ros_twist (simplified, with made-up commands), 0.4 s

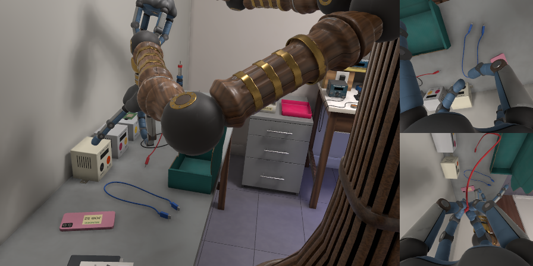R 673 -80 1240, 15 42 -90, -69 69 21, 7, tips 0 -12 178, 12 5 178, -3 14 178, -14 -6 178. L 616 111 996, 0 -1 -100, -50 87 -1, 17, tips 0 18 163, 146 0 157, 0 -18 163, -146 0 157. Base. Camera 330 1024 1465, 13 -90 -42, -99 -16 5

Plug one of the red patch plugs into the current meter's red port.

right_twist: {linear: {x: -0.001, y: -0.148, z: -0.143}, angular: {x: -0.01, y: -0.01, z: -0.01}}
right_gripper: {position: 0.000}
right_thumb: {thumb_x: 0.000, thumb_y: 0.000, thumb_z: 0.000}
right_index: {index_x: 0.000, index_y: 0.000, index_z: 0.000}
right_middle: {middle_x: 0.000, middle_y: 0.000, middle_z: 0.000}
right_ring: {ring_x: 0.000, ring_y: 0.000, ring_z: 0.000}
left_twist: {linear: {x: 0.004, y: -0.006, z: -0.001}, angular: {x: 0.02, y: 0.00, z: 0.08}}
left_gripper: {position: 0.017}
left_thumb: {thumb_x: 0.000, thumb_y: 0.000, thumb_z: 0.000}
left_index: {index_x: 0.000, index_y: 0.000, index_z: 0.000}
left_middle: {middle_x: 0.000, middle_y: 0.000, middle_z: 0.000}
left_ring: {ring_x: 0.000, ring_y: 0.000, ring_z: 0.000}
cmd_vel: {linear: {x: 0.000, y: 0.000}, angular: {z: 0.000}}
